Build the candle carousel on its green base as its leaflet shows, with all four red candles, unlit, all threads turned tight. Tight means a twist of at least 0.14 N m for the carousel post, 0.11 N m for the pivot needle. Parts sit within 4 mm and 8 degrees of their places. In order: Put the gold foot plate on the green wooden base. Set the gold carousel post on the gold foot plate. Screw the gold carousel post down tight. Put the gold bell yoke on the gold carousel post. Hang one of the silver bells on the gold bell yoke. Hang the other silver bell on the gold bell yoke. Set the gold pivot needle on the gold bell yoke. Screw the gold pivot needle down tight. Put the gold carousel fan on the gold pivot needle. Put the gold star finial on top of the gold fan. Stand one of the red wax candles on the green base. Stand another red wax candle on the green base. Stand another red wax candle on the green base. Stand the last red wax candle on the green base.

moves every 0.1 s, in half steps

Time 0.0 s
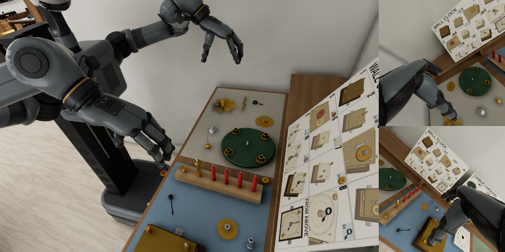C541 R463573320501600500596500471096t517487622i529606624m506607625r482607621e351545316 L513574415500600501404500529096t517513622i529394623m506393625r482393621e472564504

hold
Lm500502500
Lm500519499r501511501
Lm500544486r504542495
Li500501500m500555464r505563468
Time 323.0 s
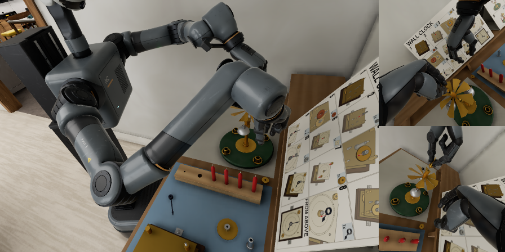C541 R536600347500600500565500576029t517524624i526569625m506570625r487541566e445592311 L532588385500600497415501553000t517460623i524445624m506446624r487458556e476566480

L501508498
L499508502
L499508502
hold
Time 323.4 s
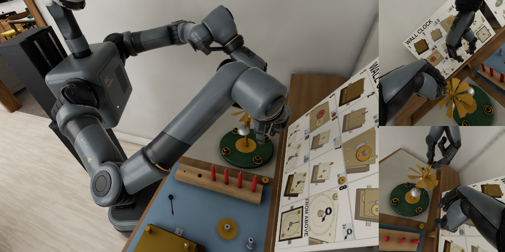C541 R536600347500600500565500576029t517524624i526569625m506570625r487541566e445592311 L532590385500600498415501552000t517460623i524445624m506446624r487458556e476566480

hold
hold
L499508502t502492497i499506498r500499500
L499514502
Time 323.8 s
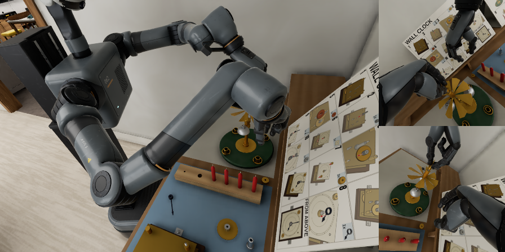C541 R536600347500600500565500576029t517524624i526569625m506570625r487541566e445592311 L532591384500600498415501553000t517460623i524445624m506446624r486458556e476567480

L500512500
hold
hold
hold
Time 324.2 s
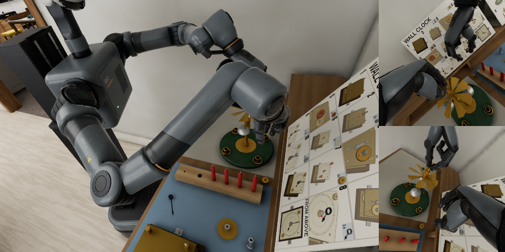C541 R536600347500600500565500576029t517524624i526569625m506570625r487541566e445592311 L532592384500600498415501552000t517460623i524445624m506446624r486457556e476567480

hold
Re492478489
Re485462481
Re484458480
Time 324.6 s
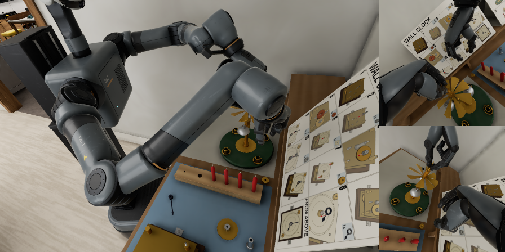C541 R536600347500600500565501576029t517524624i526569625m506570625r487541566e443587309 L532592384500600498415501553000t517460623i524445624m506446624r486457556e476567480

Re487472486
hold
R500500500
hold
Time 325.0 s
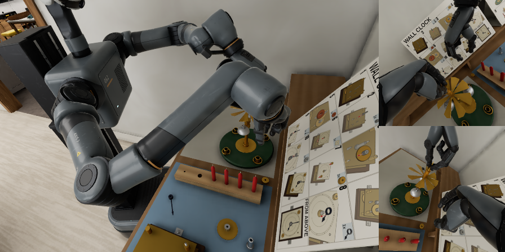C541 R536600347500600500565500576029t517524624i526569625m506570625r487541566e442584307 L532592384500600498415501553000t517460623i524445624m506447624r486457556e476567480

hold
R483510493492496489500 Lt501495499i500503499m500502500
R466520488484492480500 Lt500499500i500501500m500501500
R456524485479490475500 L497498501t500501500i500499500m500499500
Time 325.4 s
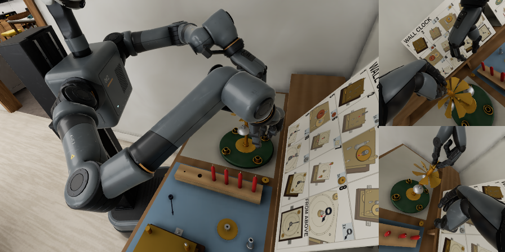C541 R533602346507600494562500578029t517524624i526569625m506570625r487541566e436584304 L532592385500600498415501552000t517461623i524445624m506446624r486457556e476567480

R459526484480490473500 Lt500501500i500498500m500498500
R462530486482492474500 L502494501t500502500i500498500m500497500
R464532487482492474500 L502488501t500502500i500497500m500497500
R464532487482490474500e423478478 L500472500t500506500i500495500m500494500r500501503
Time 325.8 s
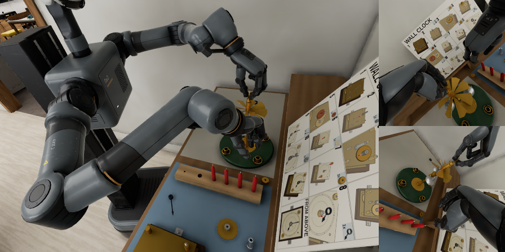C541 R525608342528594481557500582029t517524624i526569625m506570625r487541566e419582297 L532591385500600498415501552004t517463623i524443624m506443624r486457556e476567480

R463534489482490474500 L501452503t500506500i500495500m500494500r500501505
R466536491484490475500 L507434515500502500500r500501505
R473540492486492476500 L520422529500504500500i500498500r500501505
R482542495490496485500 L530416541500506500500t500501500r500501505
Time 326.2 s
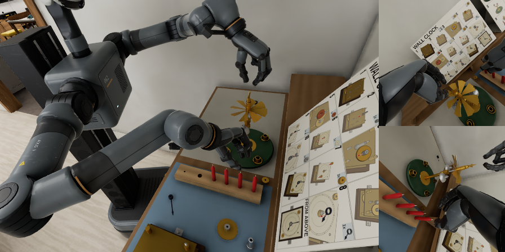C541 R518616339548583472551500586029t517524624i526569625m506570625r487541566e404581294 L534577388500600498416501554014t517469623i525438624m506438624r487458562e476561479

R492540498 L532414545500506500500r500501504e491454504
R497526501 L533414548500506500500
L533412548500506500500
R498500499 L531414547500506500500r500500501
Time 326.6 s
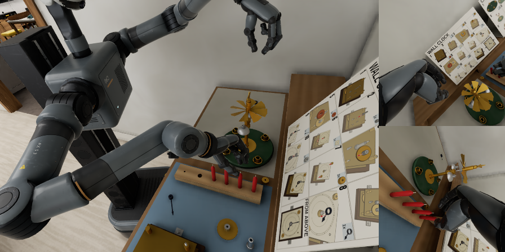C541 R517621339549582471551500586029t517524624i526569625m506570625r487541566e402584295 L542558398499600498418501558015t517469623i525437624m506437624r487459566e474551478

L531414544501508498500
L533418548501508498500
L533428552503506499500
L535448565502506501500
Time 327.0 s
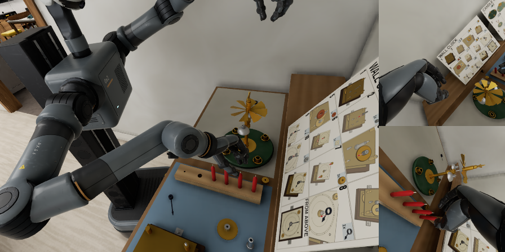C541 R517621339549582471551500586029t517524624i526569625m506570625r487541566e402584295 L549540409500600498422501562015t517469623i525437624m506437624r487459567e470540471

L536470576500506500500
L534486592501506498500
L530498599501506498500
L521506600501506498500
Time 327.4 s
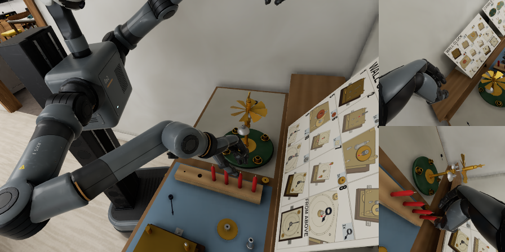C541 R517621339549582471551500586029t517524624i526569625m506570625r487541566e402584295 L556536428499600498425501566015t517469623i525437624m506437624r487459567e467534467

L509512596501504498500
L501534585500504500500
L494558570500506500500
L490578556500508500500
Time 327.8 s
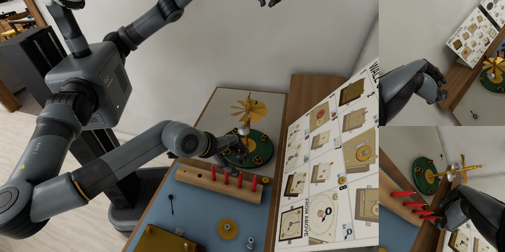C541 R517621339549582471551500586029t517524624i526569625m506570625r487541566e402584295 L557543446500600499428501569015t517469623i525437624m506437624r487459567e471545489

L488588546500506500500
L488592543502506501500
L487592545501506503500
L488592546499506502500
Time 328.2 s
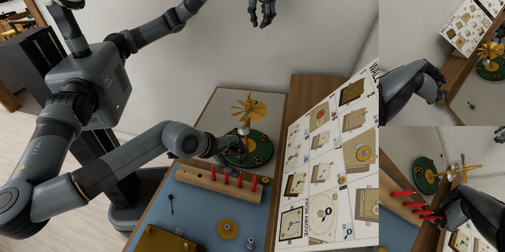C541 R517621339549582471551500586029t517524624i526569625m506570625r487541566e402584295 L554564456500600500432500573015t517469623i525437624m506437624r487459567e469561507

L488592546500508500500
Re500498500 L488592546500508500500e478564545
L489584542500506500500
L493552526
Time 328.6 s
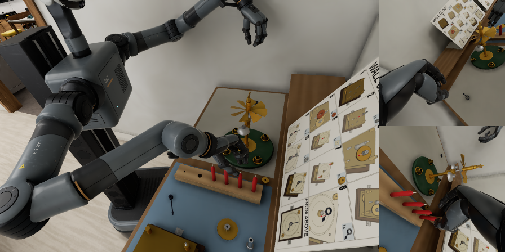C541 R517621339549582471551500586029t517524624i526569625m506570625r487541566e402583295 L551584466500600500436500576015t517469623i525437624m506437624r487459567e464575517

L497516510
hold
hold
hold
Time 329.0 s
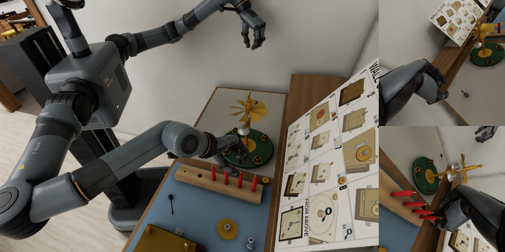C541 R517621339549582471551500586029t517524624i526569625m506570625r487541566e402583295 L551586467500600500436500577015t517469623i525437624m506437624r487459567e463576518

hold
hold
hold
R502516501500498500500
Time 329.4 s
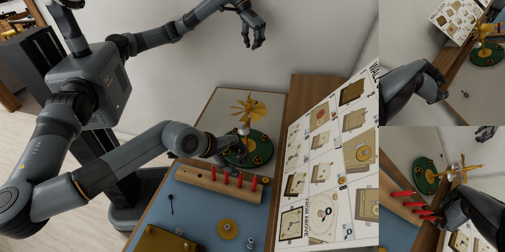C541 R517621339549582471551500586029t517524624i526569625m506570625r487541566e402583295 L551586467500600500436500577015t517469623i525437624m506437624r487459567e463576518

R502532501
R502536501
R499536502
R499536502
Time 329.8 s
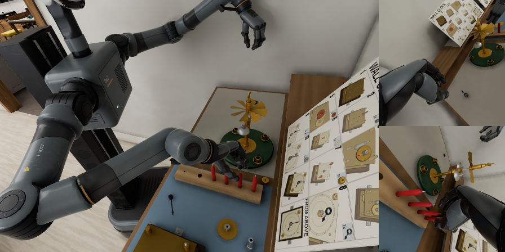C541 R517629339549582471550501587029t517524624i526569625m506570625r487541566e402587295 L551586467500600500436500577015t517469623i525437624m506437624r487459567e463576518

R500532500
R500520500
hold
hold
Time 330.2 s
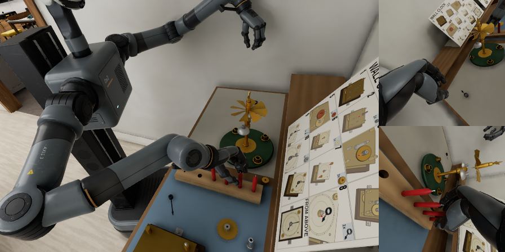C541 R517633339549582471550500587029t517524624i526569625m506570625r487541566e402589295 L551586467500600500436500577015t517469623i525437624m506437624r487459567e463576518

hold
R500500500t500506500i499494500m500495500 L500500500
hold
R500502500t500505500i499494500m500495500
Rt500505500i499494500m500495500
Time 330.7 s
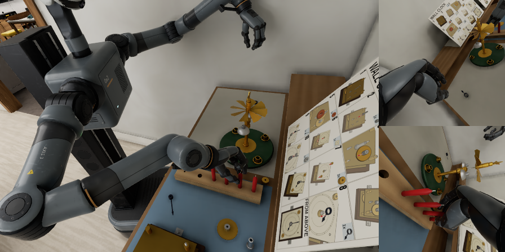C541 R517634339549582471550500587018t517529624i525563625m506565625r487541566e402590295 L551586467500600500436500577015t517469623i525437624m506437624r487459567e463576518

R500502500t500504500i499494500m500495500
R500502500t500505500i499493500m500495500
Rt500505500i499493500m500494500
Rt500505500i499493500m500494500
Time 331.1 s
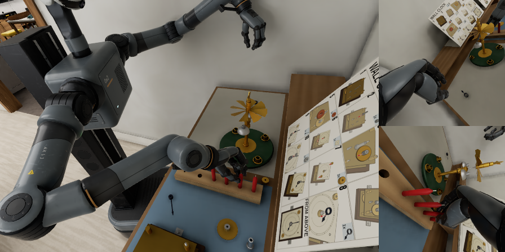C541 R517634339549582471550500587007t517534624i524556626m506559625r487541566e402590295 L551586467500600500436500577015t517469623i525437624m506437624r487459567e463576518

Rt500502499i500497499m500499499
Rt501507498i500496498m500498498
Rt502513496i500495497m500496497r500500497
Rt502515495i499493497m500494497
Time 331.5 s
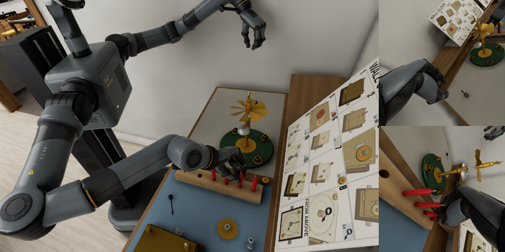C541 R517634339549582471550500587005t517535624i524554625m506558625r487541566e402590296 L551586467500600500436500577015t517469623i525437624m506437624r487459567e463576518

Rr500500497
Rm500493497r500500497
R500494500t501512496r500500497
R500484500m500492497r500500497
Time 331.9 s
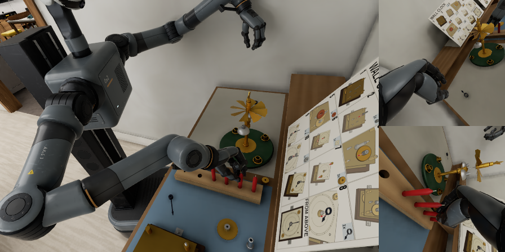C541 R517634339549582471550500587002t517537623i524553625m506559625r487541561e402589295 L551586467500600500436500577015t517469623i525437624m506437624r487459567e463576518

R500472500
R500462500r500501497
R500458500
R500460500
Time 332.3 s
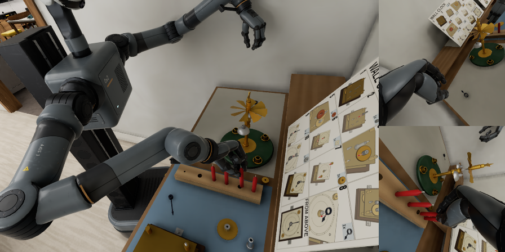C541 R517626339549582471550500587002t517537623i524552624m506558625r487541558e402585295 L551586467500600500436500577015t517469623i525437624m506437624r487459567e463576518

R500474500r500501498
hold
hold
hold
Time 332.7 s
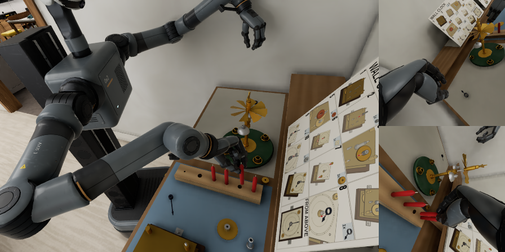C541 R517623339549582471550500587002t517537623i524552624m506558625r486542556e402584295 L551586467500600500436500577015t517469623i525437624m506437624r487459567e463576518

R501482503500514500500
R502464508502530501500
R503458511502534501500
R506458510500534500500
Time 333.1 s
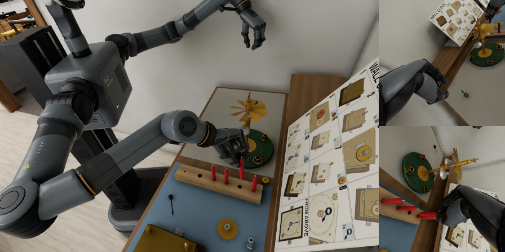C541 R518616341542583462567500575002t517537623i524552624m506558625r486542556e405584295 L551586467500600500436500577015t517469623i525437624m506437624r487459567e463576518

R506460510500536500500
R510462510500534500500
R520464518502534501500
R532468524502534501500
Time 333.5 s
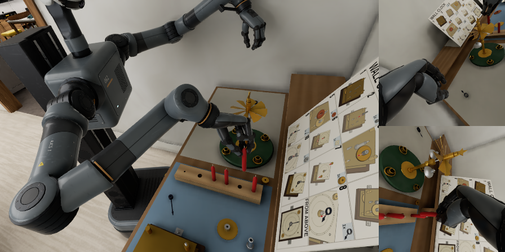C541 R521608343530583454584500554002t517537623i524552624m506558625r486542556e416584296 L551586467500600500436500577015t517469623i525437624m506437624r487459567e463576518

R548476533500534500500t500512496i500496499m500492496
R559480542500534500500
R566482545500534500500
R568484546501534498500
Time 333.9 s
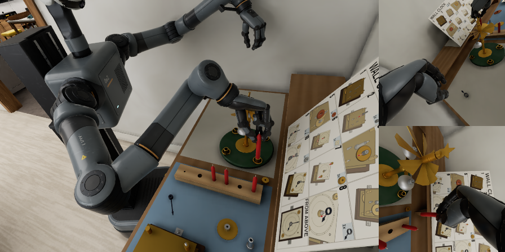C541 R534604352516584448595500530002t517537623i524552624m506558625r486542556e439590307 L551586467500600500436500577015t517469623i525437624m506437624r487459567e463576518

R569484549501534498500
R569484549500532500500
R569486549500532500500
R564488553501534498500
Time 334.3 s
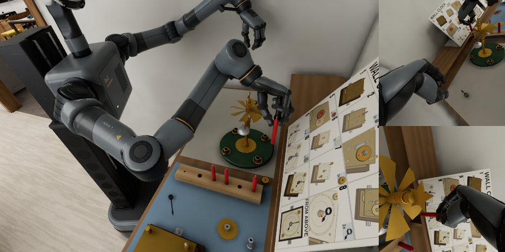C541 R548600362502584446600501504002t517537623i524552624m506558625r486542556e460589325 L551586467500600500436500577015t517469623i525437624m506437624r487459567e463576518

R559494564501534498500
R548500574501532498500
R538508580501532498500
R529518584501532498500
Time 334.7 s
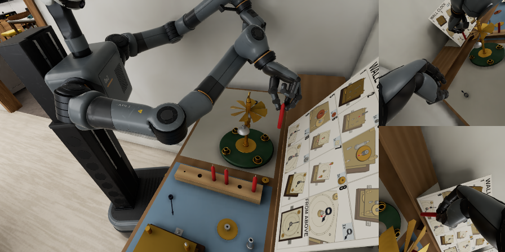C541 R558601379488584448598500478002t517537623i524552624m506558625r486542556e473584349 L551586467500600500436500577015t517469623i525437624m506437624r487459567e463576518

R513538573501530498500
R496558557503530499500
R483574543503530499500e497520555
R475582534501528498500e494528540
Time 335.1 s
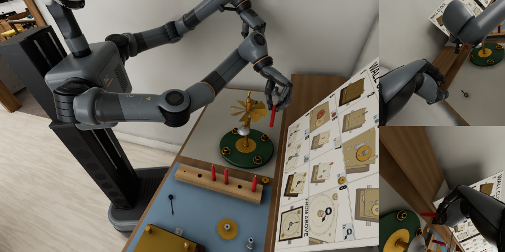C541 R556614392477585453590500456002t517537623i524552624m506558625r486542556e475585368 L551586467500600500436500577015t517469623i525437624m506437624r487459567e463576518

R479576522501518498500
R489558512501508498500
R497530505502504501500
R497510501
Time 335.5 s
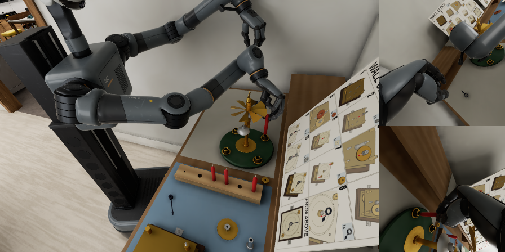C541 R553624394473585455586500449002t517537623i524552624m506558625r486542556e473591372 L551586467500600500436500577015t517469623i525437624m506437624r487459567e463576518

R498500499500500500500
hold
R500500500
hold
Ri500498499m500491496
hold
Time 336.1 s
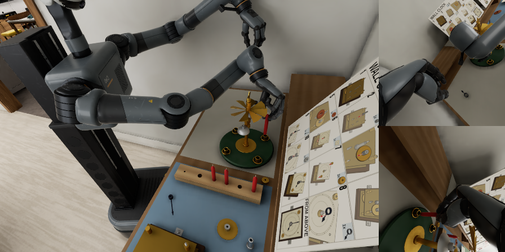C541 R553624394474585455586500450002t517537623i524552624m506558625r486542556e473591372 L551586467500600500436500577015t517469623i525437624m506437624r487459567e463576518

hold
R501504498503500499500
R504510497507500499500
R504514497507500499500
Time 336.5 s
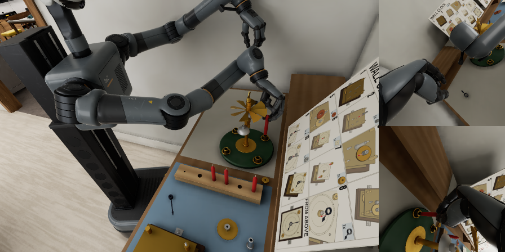C541 R554625394474586457586501450002t517537623i524552624m506558625r486542556e473591371 L551586467500600500436500577015t517469623i525437624m506437624r487459567e463576518

R501512498504500497500
R501510498
R500508500
R500506500
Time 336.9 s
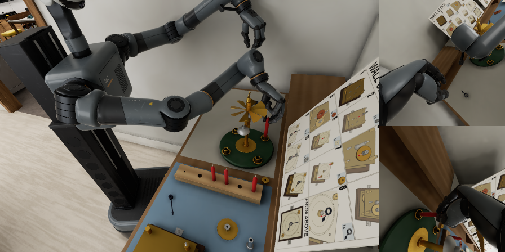C541 R554628394475587458586501450002t517537623i524552624m506558625r486542556e473593371 L551586467500600500436500577015t517469623i525437624m506437624r487459567e463576518

hold
hold
hold
R498506499
R500512500
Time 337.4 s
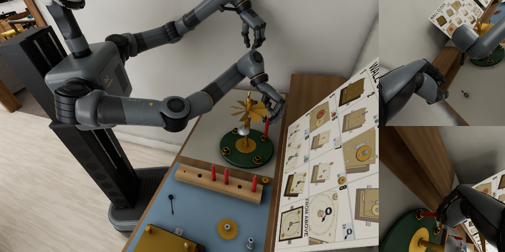C541 R554629394475587458586501450002t517537623i524552624m506558625r486542556e473593371 L551586467500600500436500577015t517469623i525437624m506437624r487459567e463576518

R500516500
R499514502
R500508500
R500502500
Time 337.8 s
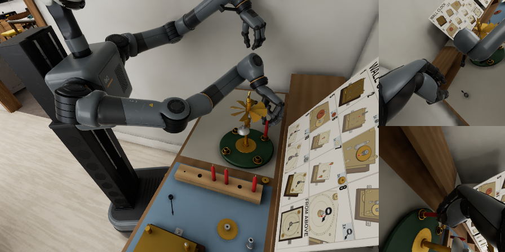C541 R554631394475587458586501450002t517537623i524552624m506558625r486542556e472594371 L551586467500600500436500577015t517469623i525437624m506437624r487459567e463576518

hold
hold
Rt499509497i500499500m500493497
Rt500503499m500498499
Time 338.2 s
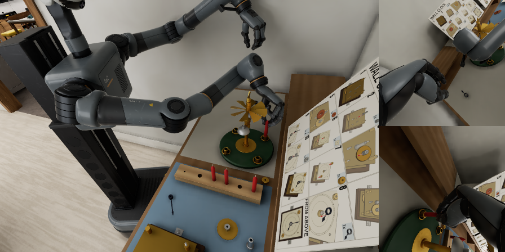C541 R554631394475587458586501450002t516537623i524552625m506558625r486542556e472594371 L551586467500600500436500577015t517469623i525437624m506437624r487459567e463576518

Rt500499500i500501500m500501500
Rt500499500m500501500
Rt500498500i500503500m500502500
Rt500498500i500503500m500502500
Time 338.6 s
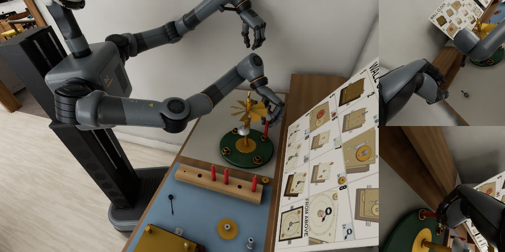C541 R554632394475587458586501450006t516534623i524554624m506561625r486542556e472594371 L551586467500600500436500577015t517469623i525437624m506437624r487459567e463576518

Rt500494500i501508500m500505500r500499502
Rt500490500i501515500m500510499r500499505
Rm500508499r500499505
Rm500504500r500499506
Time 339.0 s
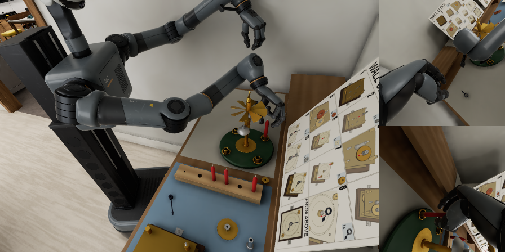C541 R554632394475587458586501450027t516525623i525568624m506569624r487541561e472594371 L551586467500600500436500577015t517469623i525437624m506437624r487459567e463576518

Rr500499505
Rr500499504
Rr500500503
R500498500
R500496500
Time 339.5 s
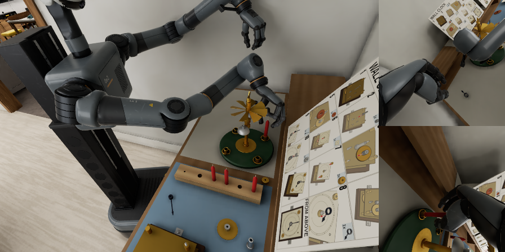C541 R554632394475587458586501450029t516524623i526569624m506569625r487540566e472594371 L551586467500600500436500577015t517469623i525437624m506437624r487459567e463576518

R498494499
R498488499
R500472500
R502454501
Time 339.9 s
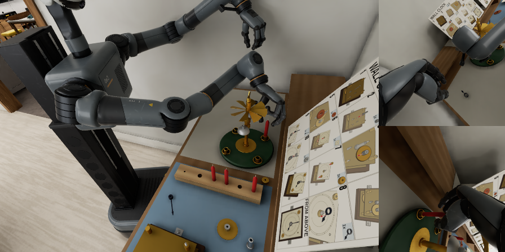C541 R554628394475587458586501450029t516524623i526569624m506569625r487540567e473593371 L551586467500600500436500577015t517469623i525437624m506437624r487459567e463576518

R505442496503498499500
R511434488505496498500
R527424476509492496500
R540420465512488495500e508454473
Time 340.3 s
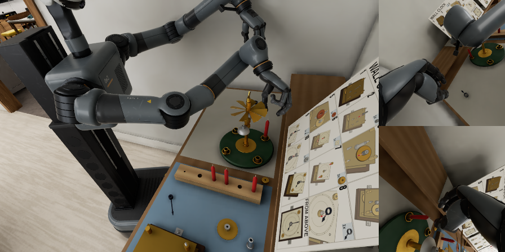C541 R557614391478589461588502453029t516524623i526569624m506569625r487540567e474587368 L551586467500600500436500577015t517469623i525437624m506437624r487459567e463576518

R536426456513486493500
R523436449515484493500
R497456439520480493500
R469472428523478492500
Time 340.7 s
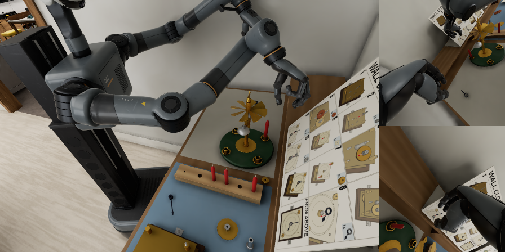C541 R562600381487594470594502465029t516524623i526569624m506569625r487540567e474583355 L551586467500600500436500577015t517469623i525437624m506437624r487459567e463576518

R449490422525478491500
R438504421526478494500
R435516428525476496500
R435524435526476498500e421546407
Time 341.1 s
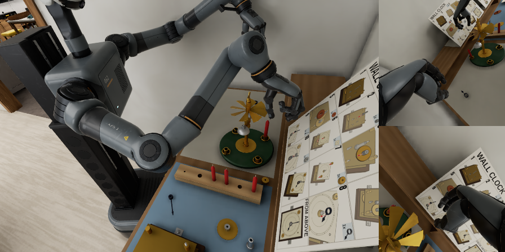C541 R550600365497599487598501482029t516524623i526569624m506569625r487540567e461595330 L551586467500600500436500577015t517469623i525437624m506437624r487459567e463576518

R436530442526476498500
R435532448528476499500
R434530457526478503500
R434526462527478505500
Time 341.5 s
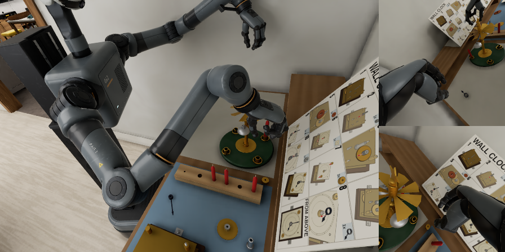C541 R536606354499600506600501500029t516524623i526569624m506569625r487540567e442604315 L551586467500600500436500577015t517469623i525437624m506437624r487459567e463576518

R434526466527476505500
R432526470527476505500
R432526470528478506500
R432528470528476506500
